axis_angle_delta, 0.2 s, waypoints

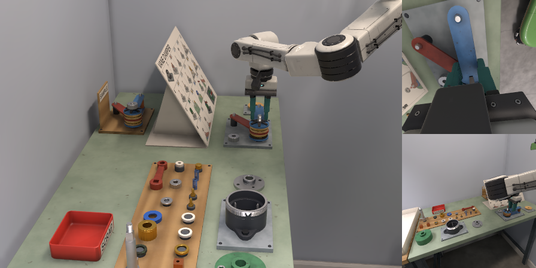R 709 113 932, 0 0 -100, -96 -27 0, 31. Base. Camera 326 1598 1603, 33 -84 -44, -93 -36 0

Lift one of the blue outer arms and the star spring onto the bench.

position: 0.0 0.0 0.4; gripper: 0.1
